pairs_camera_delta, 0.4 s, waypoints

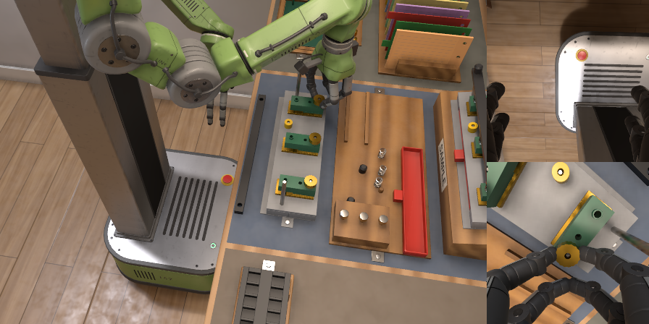R 183 -147 1067, 0 56 83, -48 -73 49, 17, tips 18 -16 146, 18 17 146, -18 6 143, -18 -4 143. L -66 -178 1438, 1 56 83, -16 82 -55, 126, tips 18 74 147, 18 -74 147, -18 -74 147, -18 74 147. Base. Camera 1692, -1 -56 -83

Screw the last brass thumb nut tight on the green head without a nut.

R: position x=+1 y=+2 z=-2 rotation rx=+0.0 ry=+6.7 rz=+9.7 grip=-15 thumb thumb_x=+0 thumb_y=+27 thumb_z=-15 index index_x=+0 index_y=-41 index_z=-25 middle middle_x=+0 middle_y=-32 middle_z=-21 ring ring_x=+0 ring_y=+32 ring_z=-23 | L: position x=+0 y=+0 z=+0 | base forward=+0 left=+0 turn_left=+0.0
